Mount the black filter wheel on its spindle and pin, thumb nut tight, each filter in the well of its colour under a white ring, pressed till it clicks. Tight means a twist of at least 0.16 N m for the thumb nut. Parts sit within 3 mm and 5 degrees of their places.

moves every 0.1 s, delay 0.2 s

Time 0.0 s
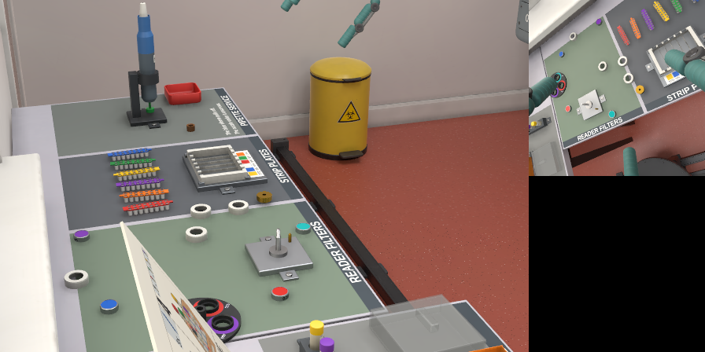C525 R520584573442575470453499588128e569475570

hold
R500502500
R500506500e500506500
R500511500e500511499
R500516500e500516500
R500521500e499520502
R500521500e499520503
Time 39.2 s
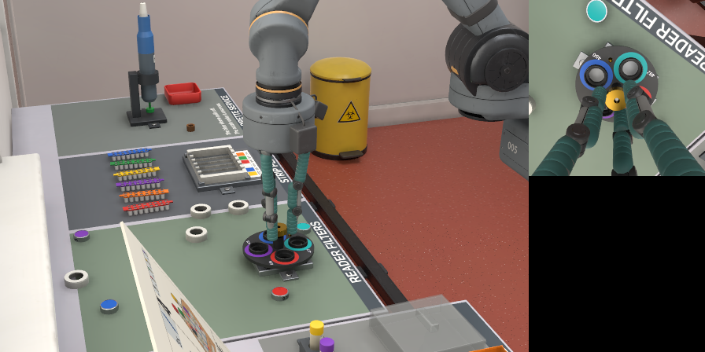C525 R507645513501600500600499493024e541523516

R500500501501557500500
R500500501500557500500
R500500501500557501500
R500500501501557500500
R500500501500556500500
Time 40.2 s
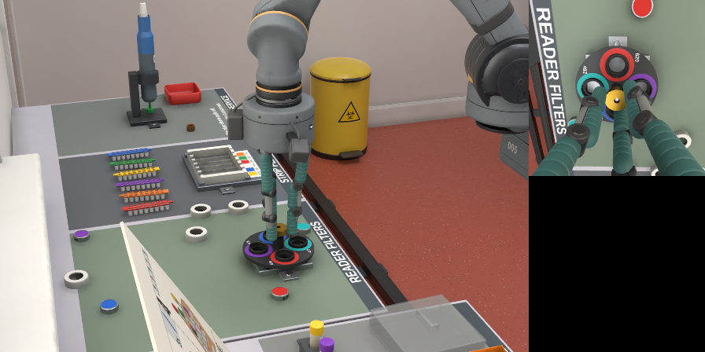C525 R507645513501600500440500420024e542524511

R500500501501557500500
R500500501501557500500
R500500501501557500500
R500500501501557500500
R499500501501557500500
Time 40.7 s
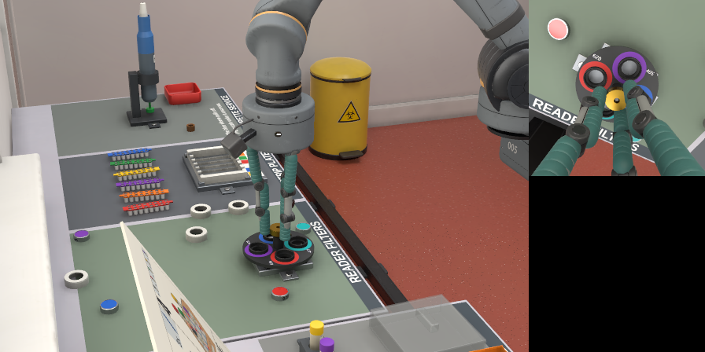C525 R507645513501600500401501514024e544525508

R499500501501557500500
R499500501501557500500
R499500501501556500500
R499500501501549500500
R500500501501538500500
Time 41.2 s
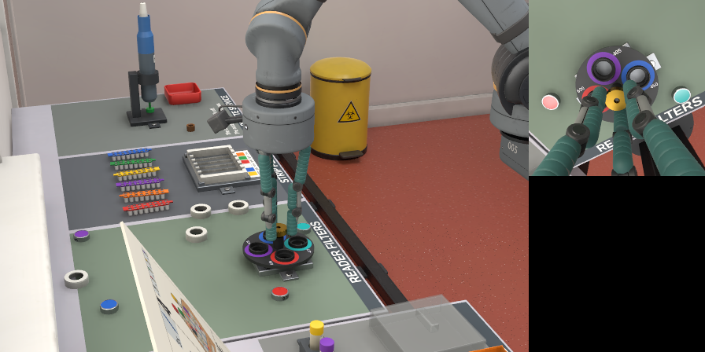C525 R507645513501600500465500594024e545527506

R500500501500523500500e506504496
R500500501500509500500
hold
hold
R500500501501500500510
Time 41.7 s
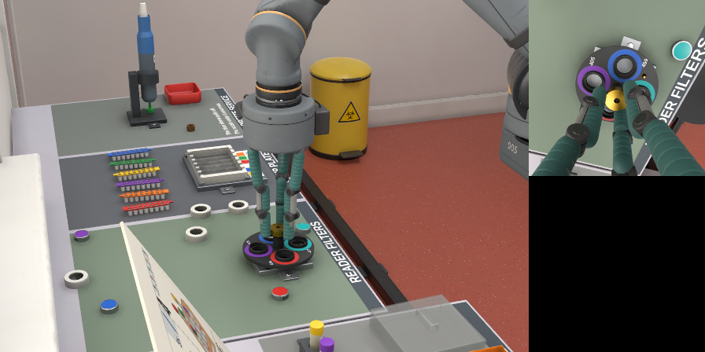C525 R507645513501600500523500597024e547529505

R500500501501500500509
hold
hold
R499500499500496500500
R499500499500487500500
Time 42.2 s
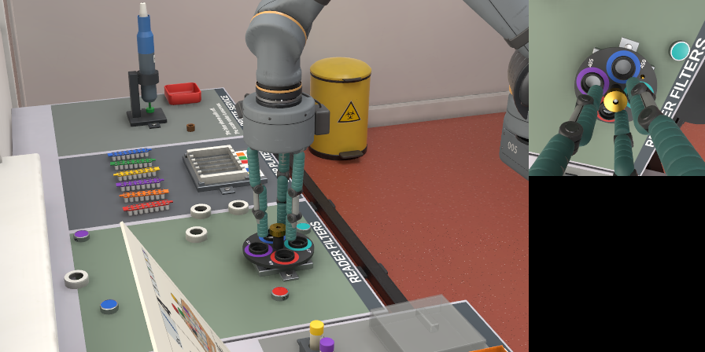C525 R507645513501600500524499597033e547529505

R500500500500475500500
R500500500500460500500
R500500500500450500500
R500500500500446500500
R500500500500445500500
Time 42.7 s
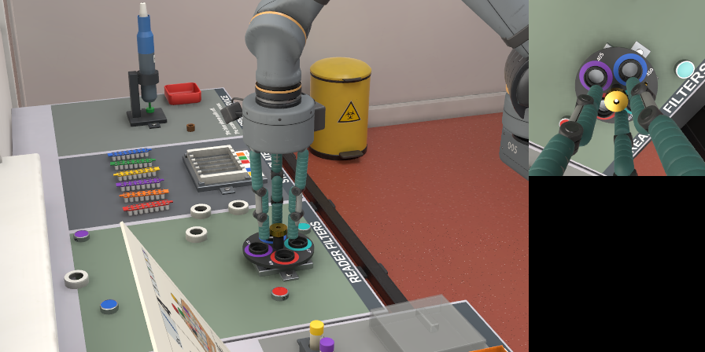C525 R507645513501600501487499599033e547528505

R500500500500445500500
R500500500500445499500
R500500500500445499500
R500500500499445500500
R500500500499445500500
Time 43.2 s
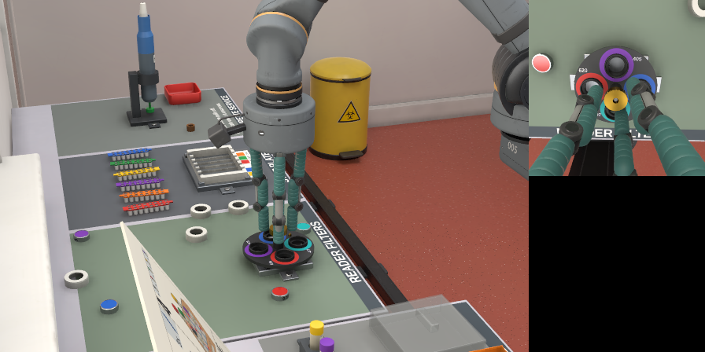C525 R507645513500600501408500540033e545527506

R500500500500445500500
R500500500500445500500
R500500500500445499500
R500500500500445499500
R500500500500445500500
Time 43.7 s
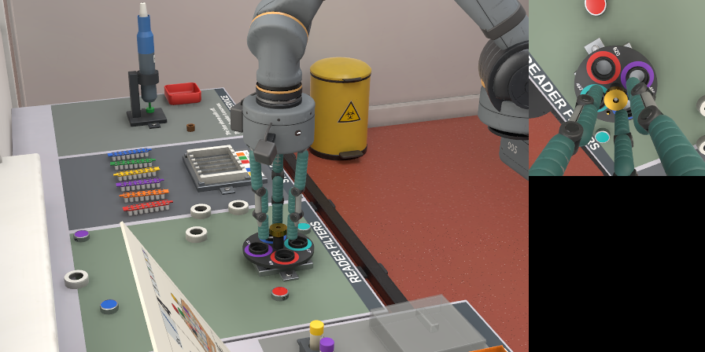C525 R507645513500600501419500442033e544525508

R500500500499445500500
R501500500500445499500
R500500500500445500500
R500500500500445500500
R500500500500445499500
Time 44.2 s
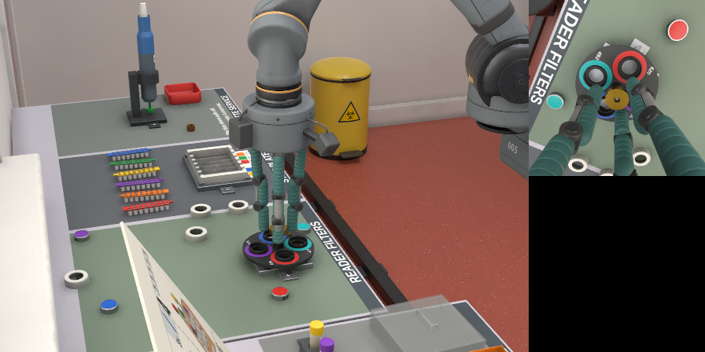C525 R507645513500600501509501400033e542524511

R500500500500445499500
R500500500499446500500
R501500500499445500500
R500500500500445500500
R500500500500444500500
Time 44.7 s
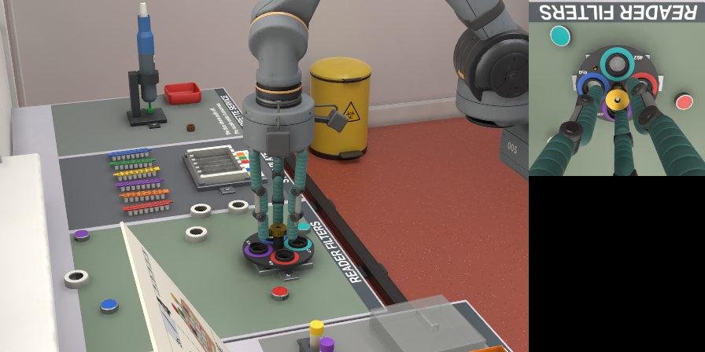C525 R507645513500600500590500457033e541523514

R500500500500445500500
R500500501500445500500
R500500500500445500500
R500500500500447499500
R500500500500457500500
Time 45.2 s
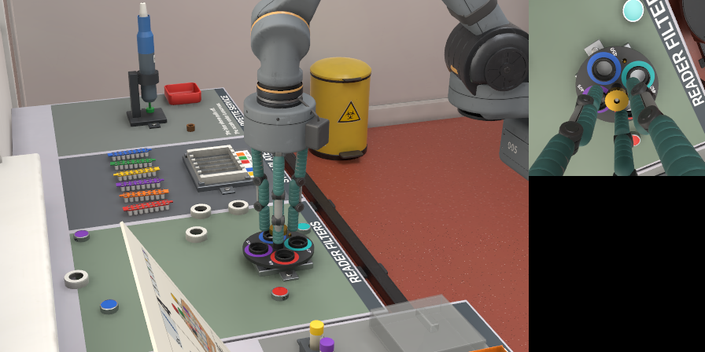C525 R507645513500600500583500555033e541523517

R500500500500470500486
R500500500500485500500
hold
R500500500500500500500
hold
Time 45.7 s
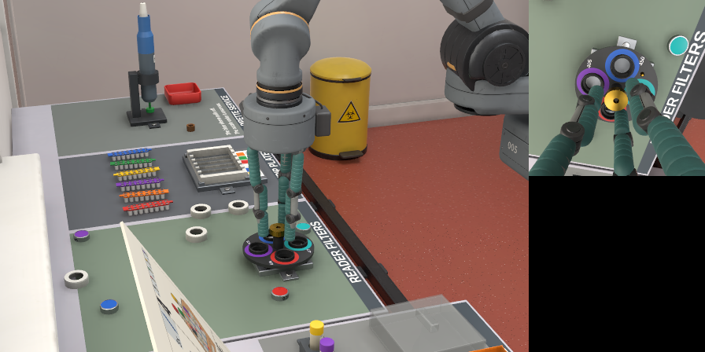C525 R507645513500600501530499595029e541523518

hold
hold
hold
R500500500500511500500
R500500500500524500500
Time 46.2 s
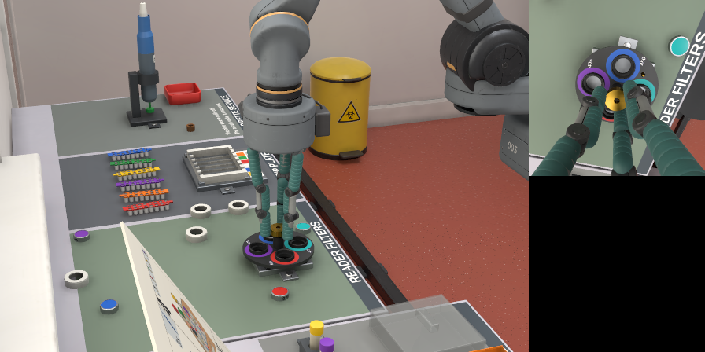C525 R507645513500600500530499595024e541523518

R500500500500539500500
R500500501500549500500
R500500501500553500500
R500500501500554500500
R500500501500555500500
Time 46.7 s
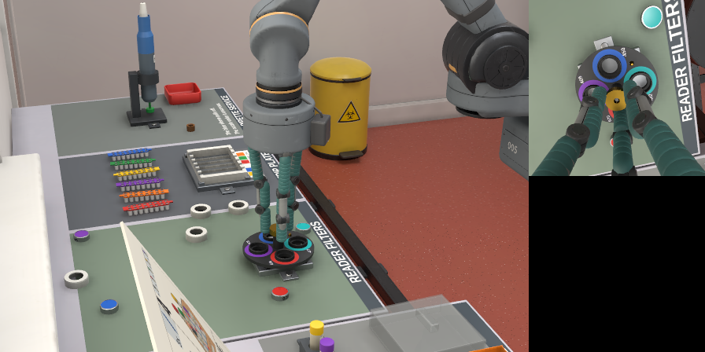C525 R507645513501600500581499559024e541523517

R500500501500555500500
R500500501500554500500
R500500501500554500500e503501491
R500500501500554500500
R500500501501555500500
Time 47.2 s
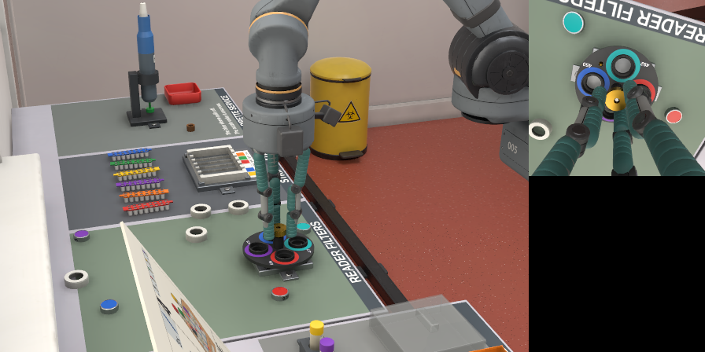C525 R507645513501600500593499462024e541523515

R500500501500555500500
R500500501500554501500
R500500501501554500500
R500499501501554500500
R500499501500554500500
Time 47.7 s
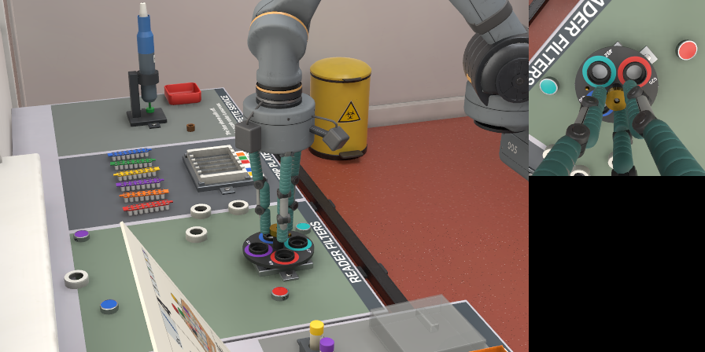C525 R507645513501600500516500401024e542524511

R500499501500554500500
R500499501501554500500
R500499501501555500500
R500499501501555500500
R500499501501555500500
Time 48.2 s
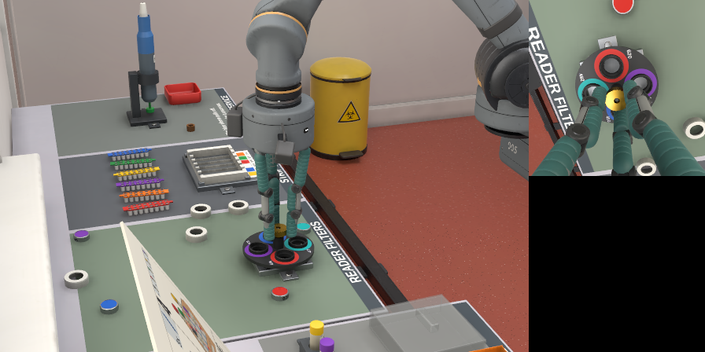C525 R507645513501600500424501435024e543525509

R500499501501555500500
R500499501501554500500
R500499501501554500500
R500499501501552500500
R500499501501543500500
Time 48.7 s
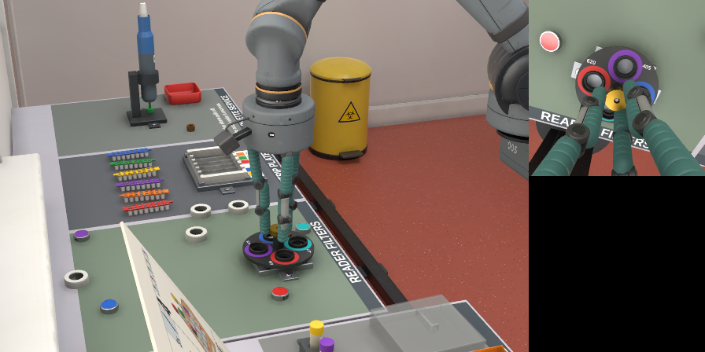C525 R507646513501600500405501531024e545526507

R500499501501532500500
R500499501501524500500
R500499501500519500500
R500499501500517500500
R500499501501517500500
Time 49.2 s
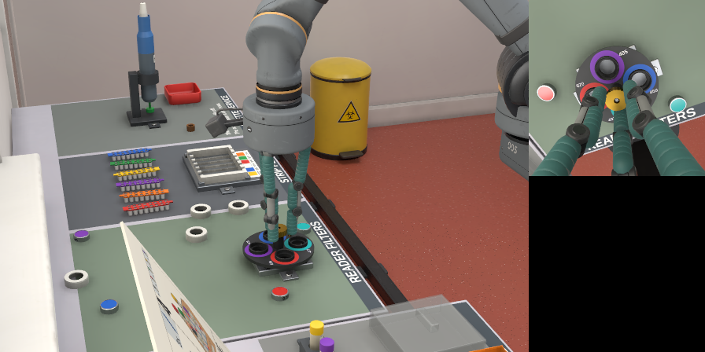C525 R507646513500600500445500583024e546528506

R500499501501517500500
R499499501500516500500
R499499501500512500500
R499499501501508500500
R500500500500499500500
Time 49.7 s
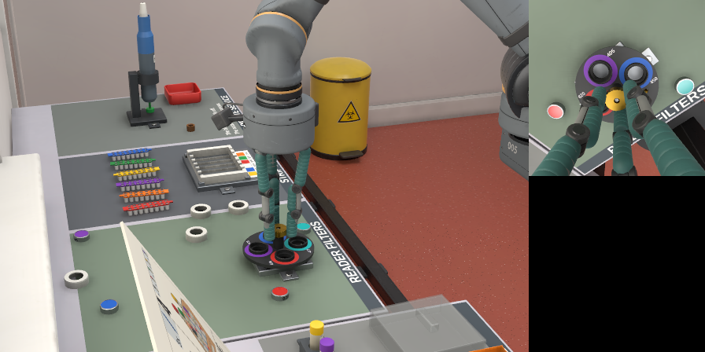C525 R507646513501600500472500596024e546528506

hold
hold
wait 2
R500500500500498500510
hold
hold
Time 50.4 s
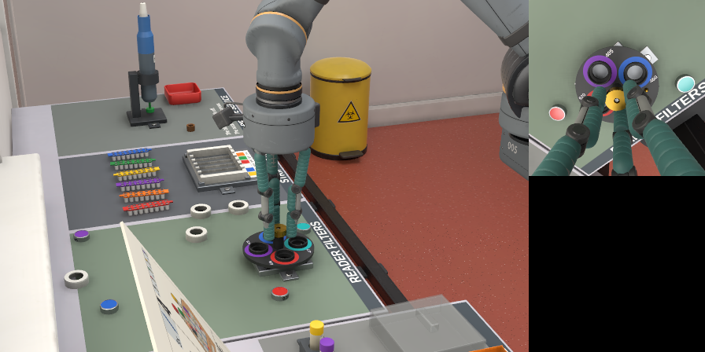C525 R507646513500600500473500596024e546528506

R500500500
R500499500
R501492501
R502484504500497500500
R508482516500485500500
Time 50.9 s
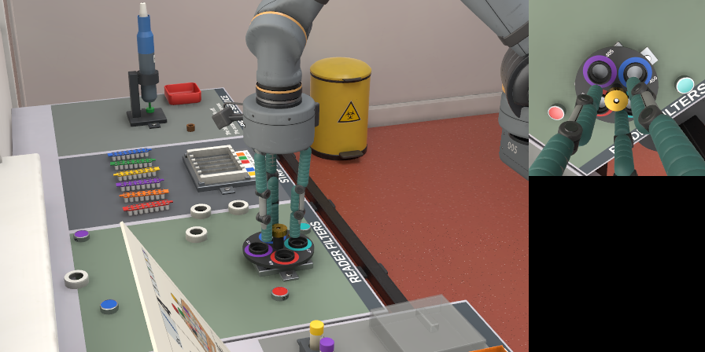C525 R507646513500600500472500596034e546528506

R513485528500472500503
R515492535500463500503
R515500535501460499500
R514508530501464499500
R511514524500472499500
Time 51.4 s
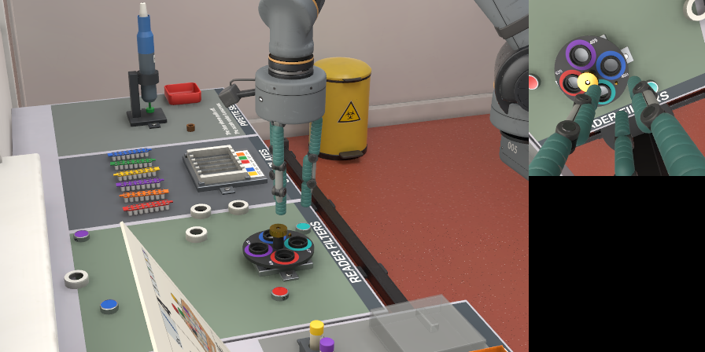C525 R512638523500600500439500579037e552522511

R507517515500484500500
R503517508501493500500
R501513502
R500510500500499500500
R500507500
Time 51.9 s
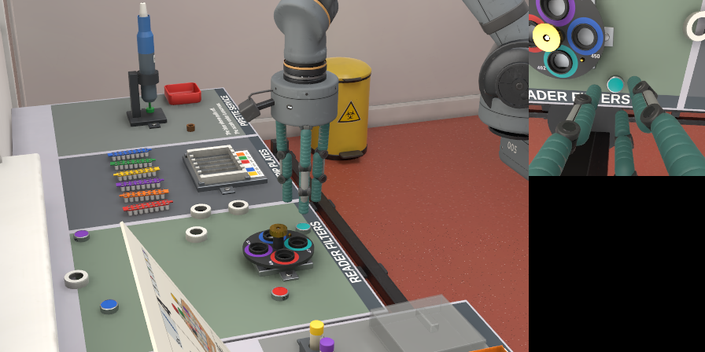C525 R517645534500600500412500547037e549524520

R500504500
R500502500
hold
hold
hold
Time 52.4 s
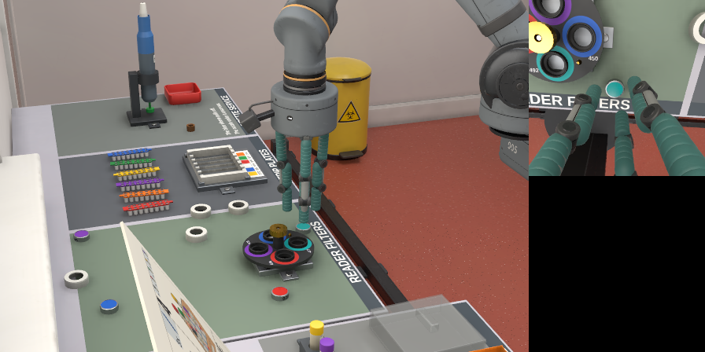C525 R518648534501600500411500546037e547525521

R501506499500501500500
R501512499
R501513499
R501511499
R501508499
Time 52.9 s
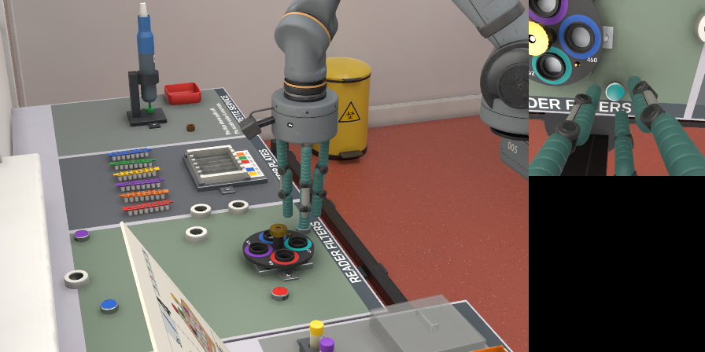C525 R518652534501600500412500547037e546527521

R500505500
hold
hold
R500500500500500500483
hold
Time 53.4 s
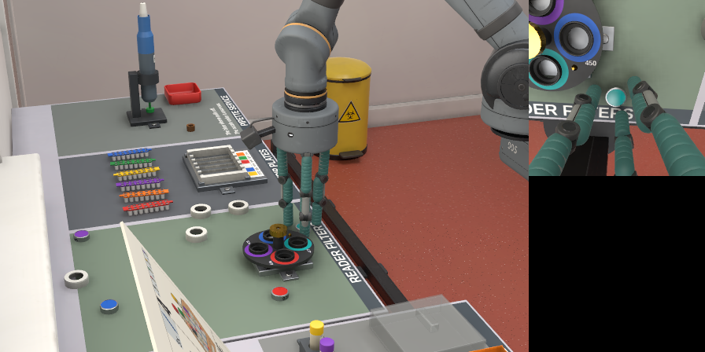C525 R518655534501600500412500547037e544529522

hold
hold
hold
hold
hold
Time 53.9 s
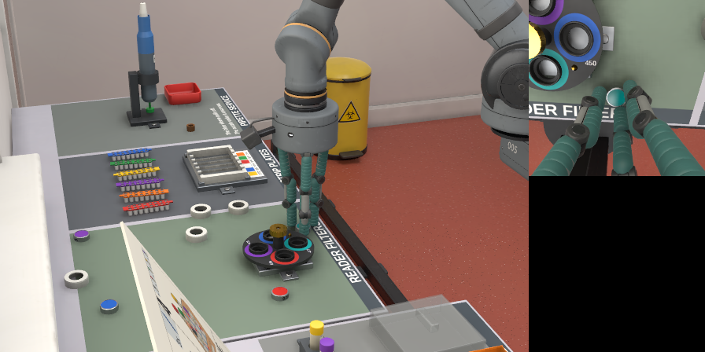C525 R518655534501600500412500547024e544529522

hold
R500492500
R500482499500501500500
R500470496499503500500
R499464490499506500500
R497470478500510500500
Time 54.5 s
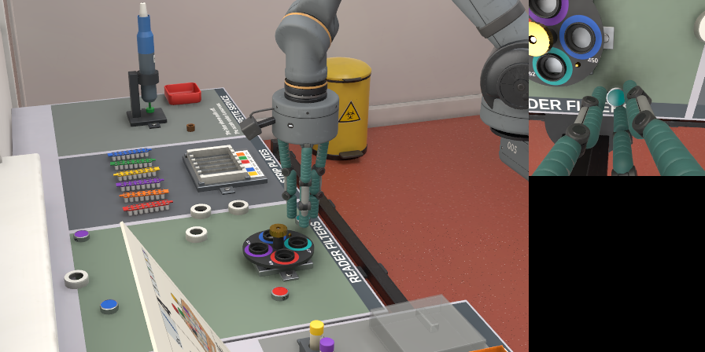C525 R518650533500600500412500548024e546527521

R496481466500514499500
R495495465500513499500
R496506471500510500500
R497512480499507500500
R498514488499504500500
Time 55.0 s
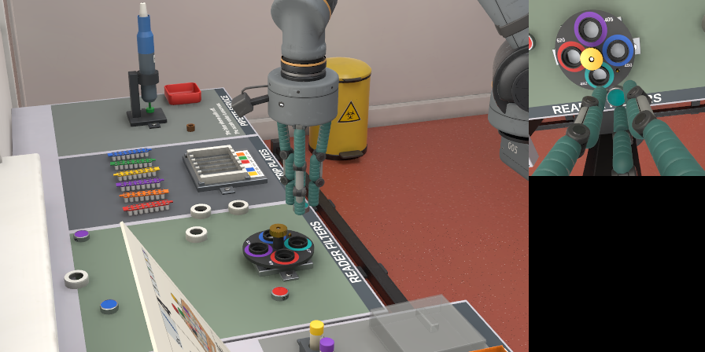C525 R516639520501600500423500564024e554521510

R499513495
R500510499
R501507500
R500504500
R500502500
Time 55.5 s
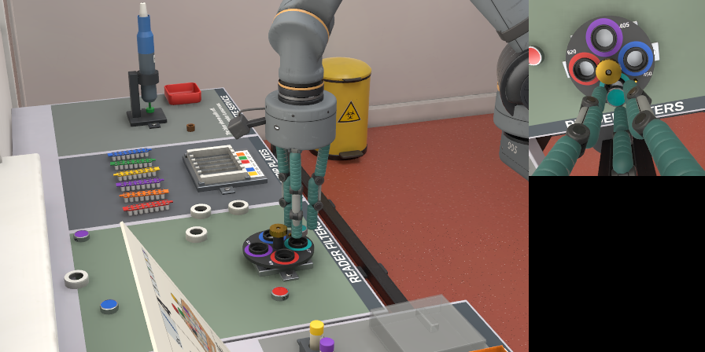C525 R515646515501600499427501568024e550524508

hold
hold
R499502500
R498505499501500500500
R498506499
R499505499
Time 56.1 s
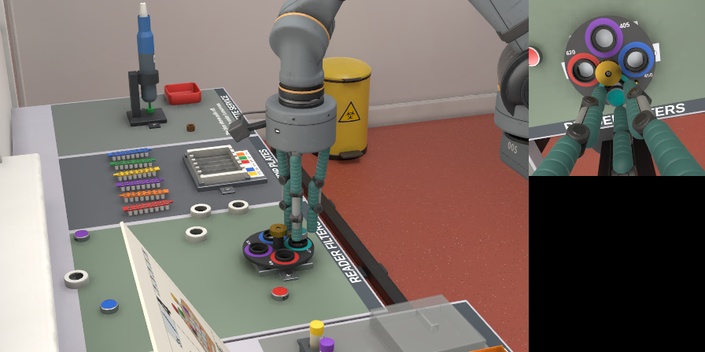C525 R515647515501600499427501568024e549525508

R501504500
R501503500500500500510
R500501500500500500505
hold
hold
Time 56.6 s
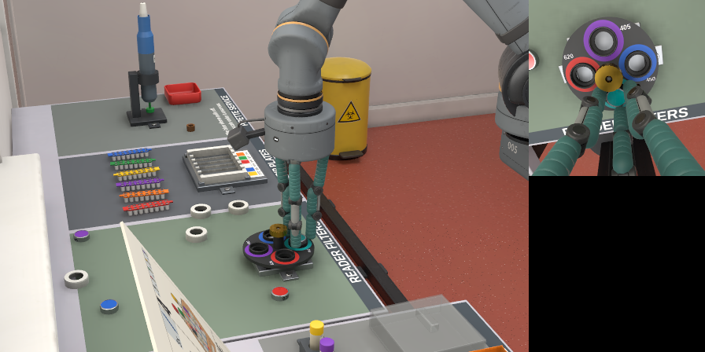C525 R515649515501600500427500568025e547527508

hold
hold
R500491500
R500481499500499500507
R499471493500496500500
R496466484500491500500
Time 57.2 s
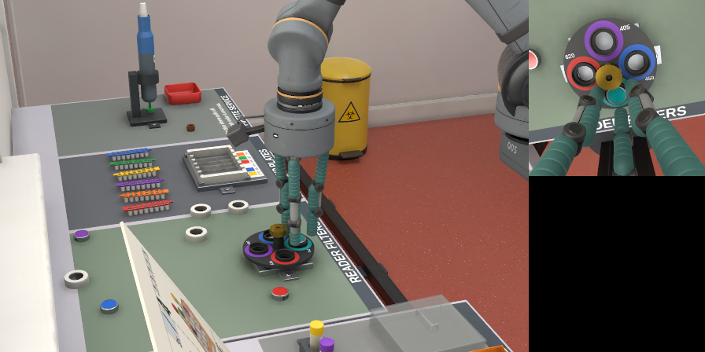C525 R515647515501600500427500568029e548526507

R493473470500484500500
R490486459499478499500
R488498454499475499500
R489507456500477500500
R492516467500482500500
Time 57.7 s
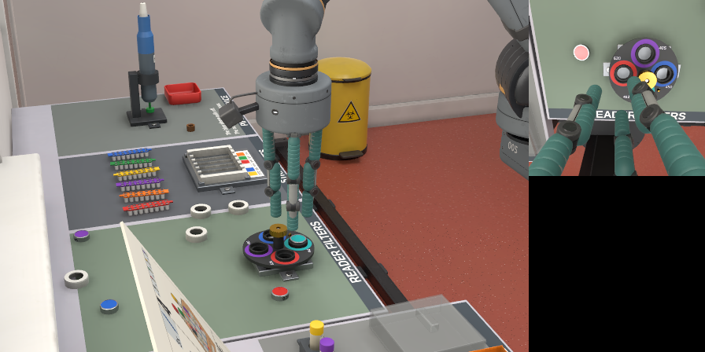C525 R512634503501600500413500550036e555521500

R495522479499488500500
R497523490499494501500
R498520496499498501500
R500515499
R500511500
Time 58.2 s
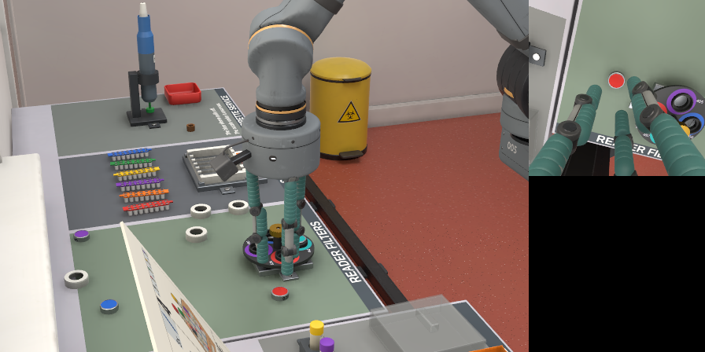C525 R508644488501600501403501522036e548527492

R500507500
R500504500
R500502500
hold
hold
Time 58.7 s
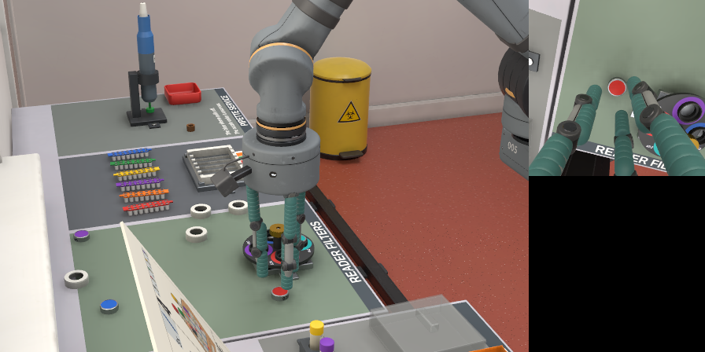C525 R507648488501600500403501523036e545529491

R500506500
R500512500
R500513500
R500511500
R500508500
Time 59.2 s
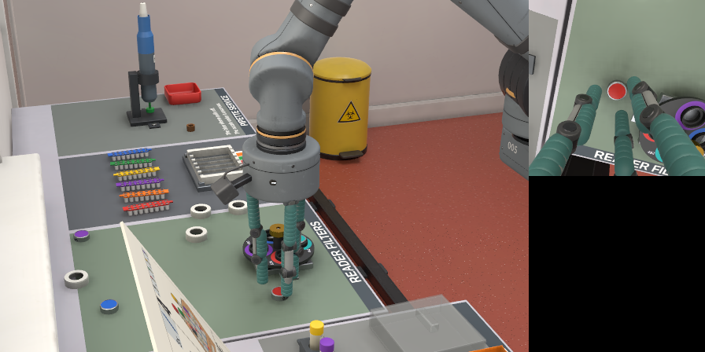C525 R507651488501600500403501523036e544531491

R500505500
hold
hold
R500500500500500500484
hold
hold
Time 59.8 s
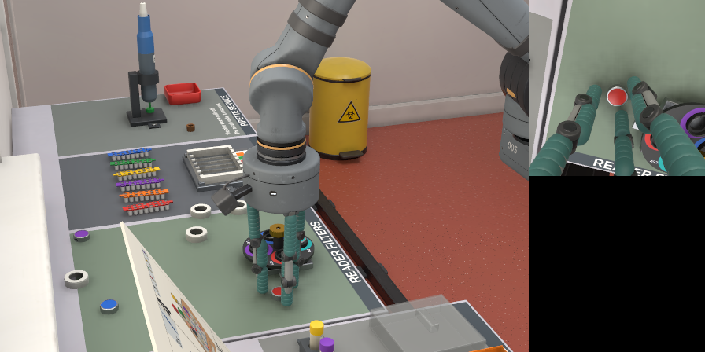C525 R508655488501600500403501523036e542533491

hold
hold
hold
hold
hold
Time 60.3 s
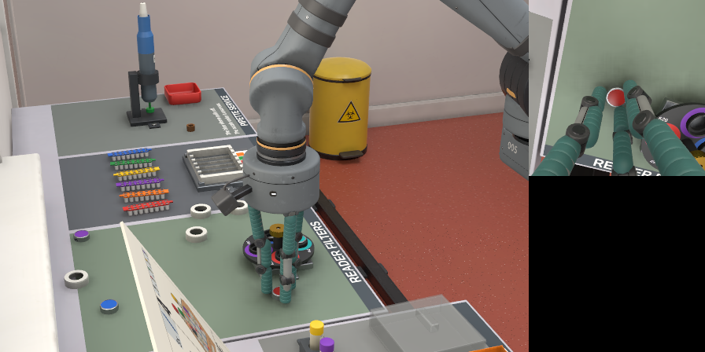C525 R508655488501600500403501523024e541533491

R500493501
R500484504
R501480513
R503480522
R504486526
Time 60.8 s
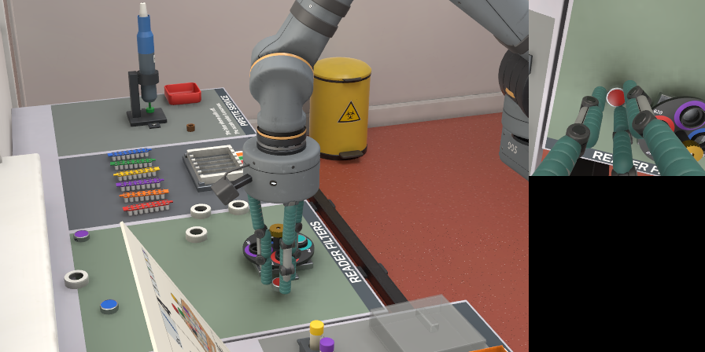C525 R508650489500600500403500523024e543531492

R503493526
R502498522
R501499518
R502501513
R502502509
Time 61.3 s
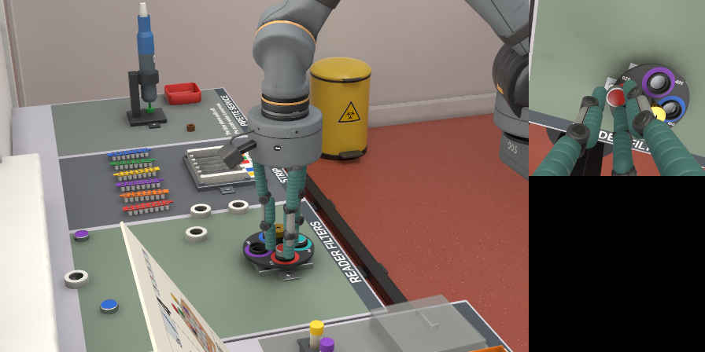C525 R509645502501600499403501523024e547526500

R501503504501500500500
R500503502
R499502500
hold
hold
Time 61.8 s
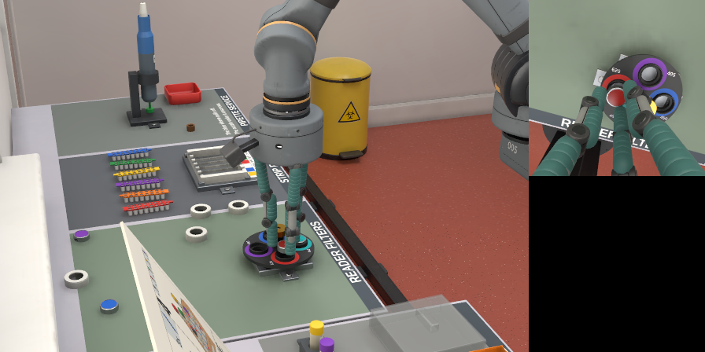C525 R510646505501600500403501523024e546526502

hold
R501503501
R500505501
R500506501
R499504501
R500503500
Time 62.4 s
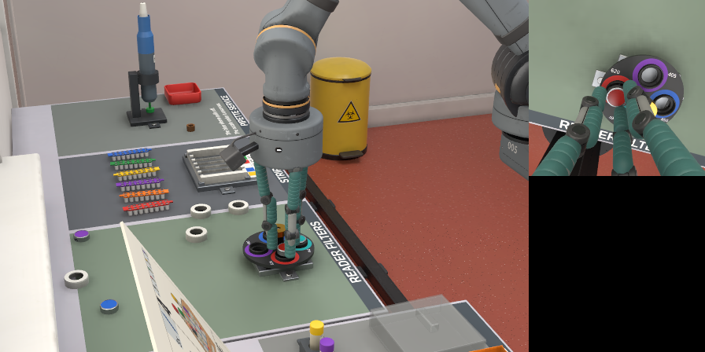C525 R510648505501600500403501523024e545527502

R500503500500500500510
R500502500500500500505
hold
R500500500
hold
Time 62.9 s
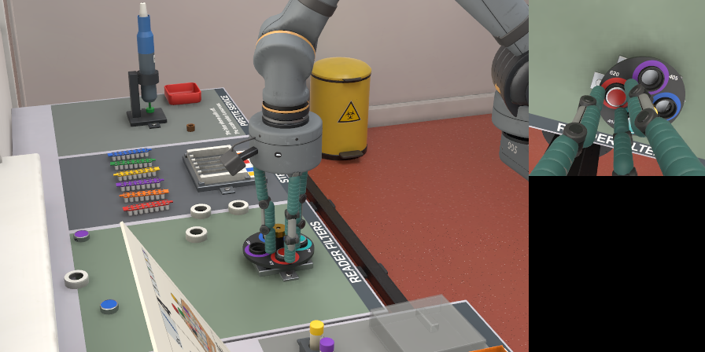C525 R510649505501600500403501523029e544528502

hold
R500489500
R497478498500499500514
R485471493499497501500
R472472488499494503500
R459482483499491504500
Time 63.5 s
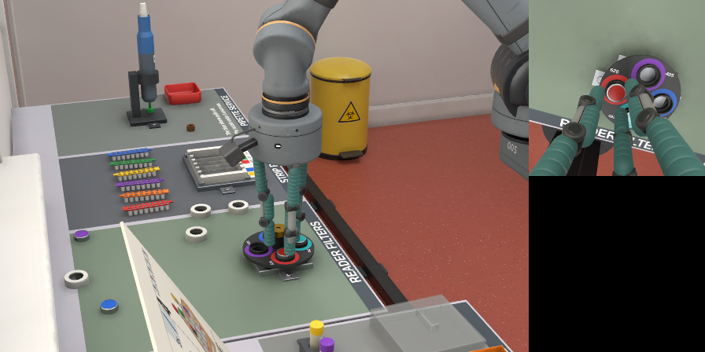C525 R509646505501600500403501523029e547526502

R451493479499489505500
R448500478499488506500
R448501477498486507500
R447500477498486508500
R447500477499486508500
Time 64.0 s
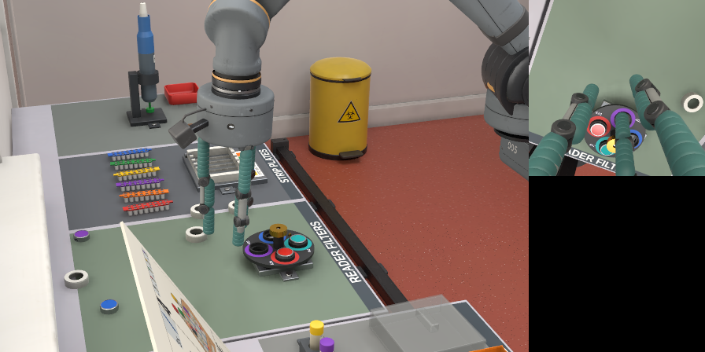C525 R487637496493600499400493505043e540529499

R447501477500486508500
R448502478500488508500
R455509482500490507500
R464517486500492505500
R477522491499496504500
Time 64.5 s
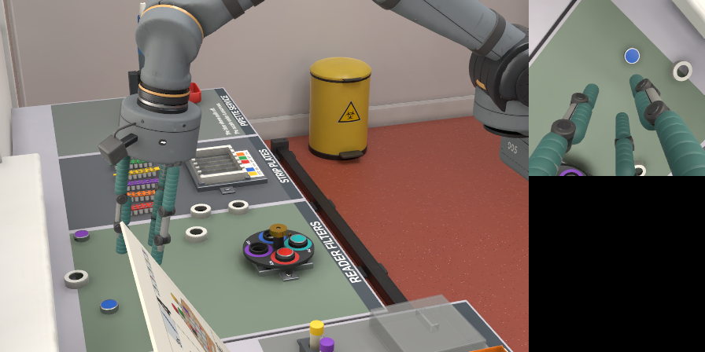C525 R459637484482598495404481481043e526543496

R488523495499498503500
R495519498
R498514499
R499510501
R500506501
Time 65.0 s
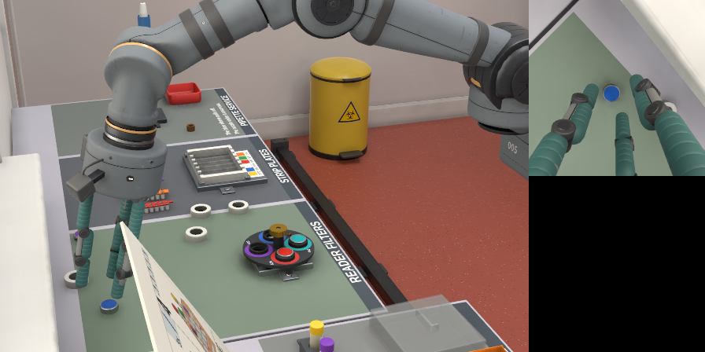C525 R448647480478597493407477473043e519555495

R500503500
hold
R500500500
hold
R500501500
